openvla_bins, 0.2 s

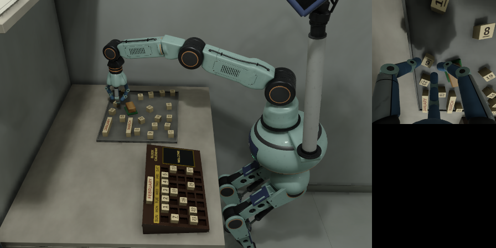R -315 -115 1654, -3 80 60, 88 30 -36, 30, tips 0 -38 147, 13 8 147, -13 8 147. Base. Camera 960, 2 -80 -60

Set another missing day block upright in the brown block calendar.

128 135 133 128 128 128 53 128 128 128 128 128 128 128 128 128 128 128 128
